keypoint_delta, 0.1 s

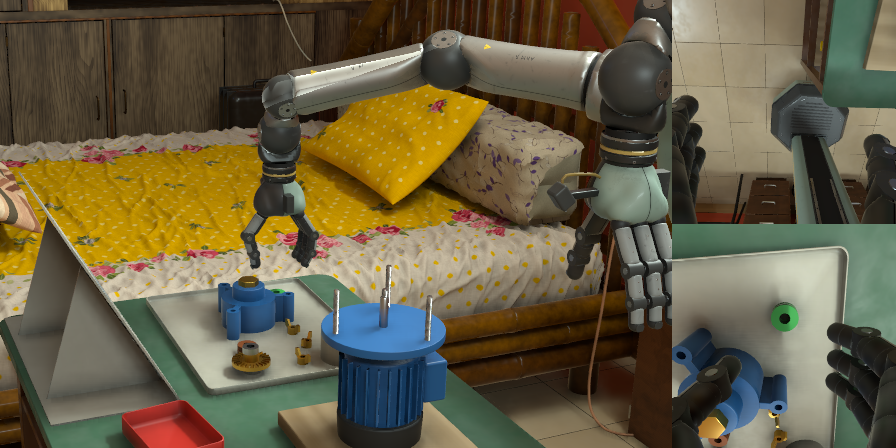R -87 687 1911, 0 100 1, 92 -1 40, 69, tips 0 -44 145, 23 42 147, 0 43 146, -23 42 147. L 316 441 1149, 0 100 0, -37 0 93, 126, tips 0 76 145, 23 -74 147, 0 -74 147, -23 -74 147. Base. Camera 781, 1 31 95, 100 -2 0

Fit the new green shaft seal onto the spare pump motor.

R502537513499500501499500501t500500500i500500500m500500500r500500500 L499501499500499501500499501 B500500500
